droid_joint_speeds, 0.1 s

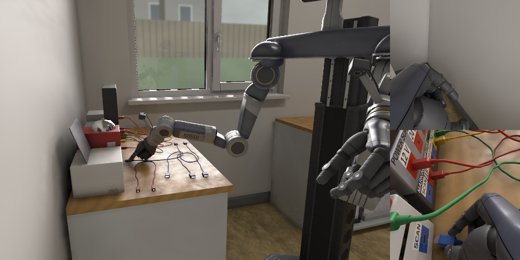R joints 52 24 -19 79 -23 -66 119, 466 -610 781, 69 -29 -67, -58 -77 -27, 6, tips 11 31 125, 16 58 127, 6 45 62, -10 43 56, -22 42 51. L joints -1 27 20 122 5 -91 47, 526 265 995, 56 -47 -68, -65 -76 -1, 18, tips 15 -24 124, 15 -71 125, 6 -43 74, -10 -40 66, -21 -39 60. Torso joints 522. Base. Camera 934 437 1175, -60 -76 -23, -79 62 0

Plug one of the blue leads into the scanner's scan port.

[-0.01, 0.00, 0.00, -0.01, -0.01, -0.01, 0.03, 1.00, 0.000, 0.000, 0.000, 0.000, 0.000, 0.000, 0.000, 0.000, 0.000, 0.000, 0.000, 0.000, 0.000, 0.000, 0.000, 0.00, 0.00, 0.00, 0.00, 0.00, 0.00, 0.00, 0.81, 0.000, 0.000, 0.000, 0.000, 0.000, 0.000, 0.000, 0.000, 0.000, 0.000, 0.000, 0.000, 0.000, 0.000, 0.000, 0.000, -0.001, 0.000, -0.01]
